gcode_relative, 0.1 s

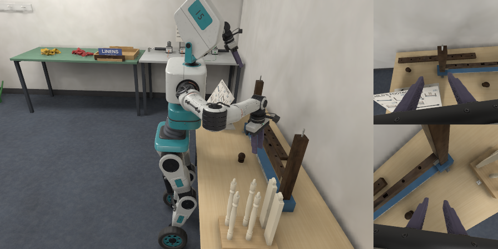R 402 -312 271, 17 5 -98, -70 -70 -15, 40. L 398 323 520, 50 5 -86, 9 -100 0, 65. Base. Camera 36 -1308 958, 1 87 -49, 100 0 3

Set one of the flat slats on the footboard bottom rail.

T1 G91 G1 X-2.1 Y-18.0 Z7.9 A0.8 B1.3 C-3.1 S39.8
